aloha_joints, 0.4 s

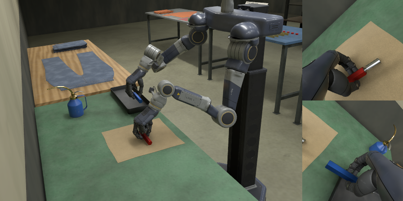R joints 28 57 -69 104 29 -94 51, 511 -74 102, 0 0 -100, 100 7 0, 18, tips 16 29 124, 24 62 126, 6 61 125, -10 43 56, -22 42 51. L joints 19 27 -29 95 3 -83 17, 553 182 16, 0 0 -100, -100 -7 0, 18, tips 15 -29 124, 24 -63 125, 7 -63 125, -10 -43 56, -22 -42 51. Torso joints 582. Base. Camera 832 1256 676, -26 -87 -41, -95 32 -6
[0.327, 0.466, -0.507, 1.660, 0.056, -1.442, 0.290, 0.19, 0.015, -0.029, 0.124, 0.024, -0.063, 0.125, 0.007, -0.063, 0.125, -0.010, -0.043, 0.056, -0.022, -0.042, 0.051, 0.486, 0.994, -1.198, 1.821, 0.498, -1.634, 0.886, 0.19, 0.016, 0.029, 0.124, 0.024, 0.062, 0.126, 0.006, 0.061, 0.125, -0.010, 0.043, 0.056, -0.022, 0.042, 0.051, 0.582, 0.000, 0.000, 0.000]

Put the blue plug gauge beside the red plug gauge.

[0.323, 0.482, -0.503, 1.673, 0.062, -1.470, 0.292, 0.28, 0.016, -0.025, 0.124, 0.024, -0.067, 0.125, 0.007, -0.067, 0.125, -0.010, -0.043, 0.056, -0.022, -0.042, 0.051, 0.486, 0.994, -1.197, 1.821, 0.498, -1.635, 0.886, 0.03, 0.017, 0.040, 0.121, 0.022, 0.056, 0.124, 0.006, 0.056, 0.124, -0.010, 0.043, 0.055, -0.021, 0.042, 0.051, 0.582, 0.000, 0.000, 0.000]
